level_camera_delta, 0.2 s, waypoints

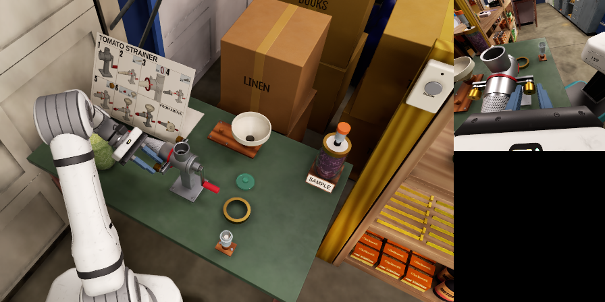R -207 955 642, 76 53 -37, -48 7 -88, 30. Camera 1111, 1 81 59, 100 -2 0

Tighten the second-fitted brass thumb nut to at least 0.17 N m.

R500500500503500498500
